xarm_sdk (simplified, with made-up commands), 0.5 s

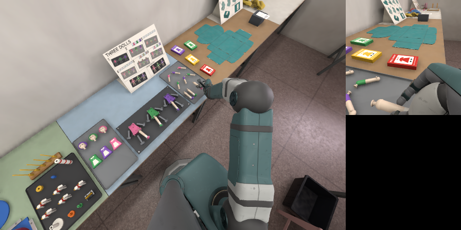R 463 562 867, -15 63 -76, 99 14 -8, 5, tips 15 32 124, 16 59 125, 7 44 69. Base. Head 53 66. Camera -25 221 1601, 24 33 -91, 80 -60 0
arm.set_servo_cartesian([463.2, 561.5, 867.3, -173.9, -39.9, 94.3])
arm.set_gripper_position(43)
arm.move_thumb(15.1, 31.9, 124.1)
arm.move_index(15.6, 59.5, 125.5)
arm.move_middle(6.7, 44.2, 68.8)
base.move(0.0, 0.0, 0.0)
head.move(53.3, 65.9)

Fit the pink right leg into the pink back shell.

arm.set_servo_cartesian([556.7, 512.4, 903.3, -173.6, -39.6, 85.8])
arm.set_gripper_position(0)
arm.move_thumb(15.4, 35.0, 123.3)
arm.move_index(16.5, 56.4, 124.0)
arm.move_middle(6.6, 44.1, 68.9)
head.move(53.2, 65.9)
